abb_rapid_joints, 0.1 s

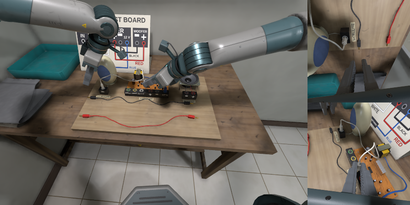R joints 107 36 -111 128 -124 40 58, 571 6 907, 42 58 -70, 81 -58 0, 10. L joints 117 28 -117 106 -82 101 -21, 578 257 927, 1 53 -85, -100 1 0, 18. Torso joints 569. Camera 133 -4 1290, 65 -3 -76, -5 -100 0
T_ROB_R: MoveAbsJ [107.5,36.0,-110.6,128.4,-124.3,40.5,57.6], vmax, fine, tool0;
T_ROB_R: g_MoveTo 9.8;
T_ROB_L: MoveAbsJ [116.5,27.6,-117.0,105.8,-81.9,101.0,-20.7], vmax, fine, tool0;
T_ROB_L: g_MoveTo 17.9;
Set_torso [568.9];

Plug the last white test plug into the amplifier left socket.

T_ROB_R: MoveAbsJ [98.2,37.5,-105.4,130.0,-140.7,42.0,65.3], vmax, fine, tool0;
T_ROB_R: g_MoveTo 0.0;
T_ROB_L: MoveAbsJ [116.7,25.9,-118.3,106.0,-82.6,102.0,-20.3], vmax, fine, tool0;
